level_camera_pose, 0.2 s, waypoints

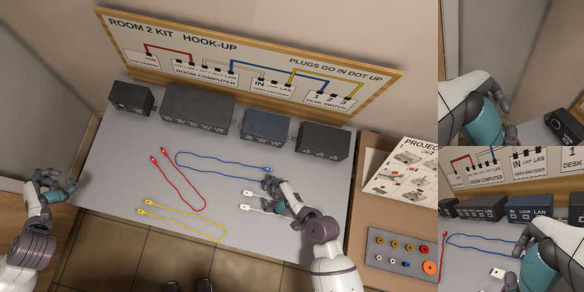R 171 1097 124, -69 72 3, 7 2 100, 16, tips 24 33 133, 25 84 135, 8 54 93. L -476 880 159, 34 69 64, 89 0 -47, 14, tips 24 -34 134, 26 -82 136, 9 -55 93. Base. Camera 1160, 0 96 28, 100 0 0
R543774281431572503507502600016t500500500i500500500m500500500 L381720290534569564589500453014t500500500i500500500m500500500 B500500500

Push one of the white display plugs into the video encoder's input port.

R543775281432573503507502600016t500501499i500500499 L381720290534569564589500453013t500500499
